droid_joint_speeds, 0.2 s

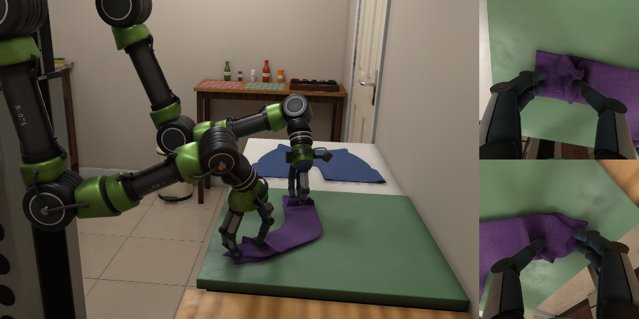R joints -13 3 112 22 -81 148, 501 -77 152, 0 0 -100, -65 -76 0, 44, tips 0 -31 146, 12 30 147, -12 30 147. L joints 8 15 96 39 -97 114, 571 219 149, 0 0 -100, 37 -93 0, 40, tips 0 29 145, 12 -28 146, -12 -28 146. Torso joints 589. Base. Camera 705 -937 647, -24 92 -32, 97 26 2

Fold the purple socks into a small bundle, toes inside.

[0.00, -0.02, -0.02, 0.00, 0.03, -0.01, 0.65, 0.000, 0.000, 0.000, 0.000, 0.000, 0.000, 0.000, 0.000, 0.000, 0.01, 0.02, -0.05, 0.04, 0.01, 0.00, 0.68, 0.000, 0.000, 0.000, 0.000, 0.000, 0.000, 0.000, 0.000, 0.000, 0.000, 0.000, 0.000, 0.00]
